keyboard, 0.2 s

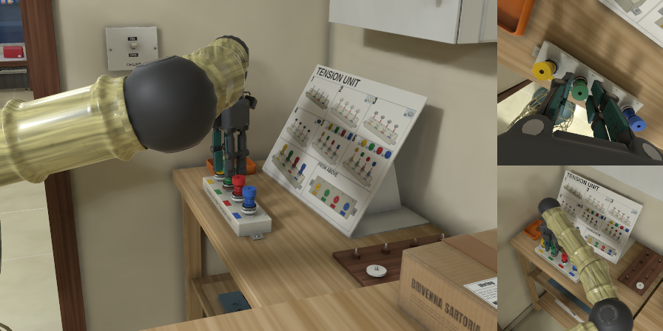R -39 393 1136, 0 100 1, 57 0 -82, 34. Camera 443, 0 33 94, 100 0 0

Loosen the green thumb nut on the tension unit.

> a1 e18
